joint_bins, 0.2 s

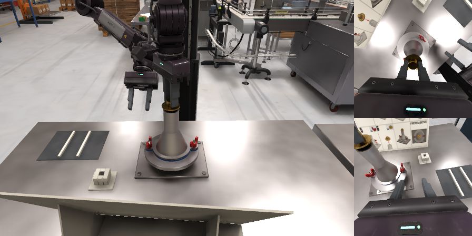R joints 8 32 -72 95 42 -41 -143, 447 -84 918, 76 6 -64, 8 -100 0, 47. L joints 91 4 -128 68 -55 14 -72, 534 42 999, 0 0 -100, -77 -64 -1, 25. Torso joints 946. Base. Camera 1079 142 1296, -83 -13 -54, -15 99 0

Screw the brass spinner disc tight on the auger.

128 128 128 128 128 128 128 109 128 128 128 128 128 128 127 0 128 128 128 128
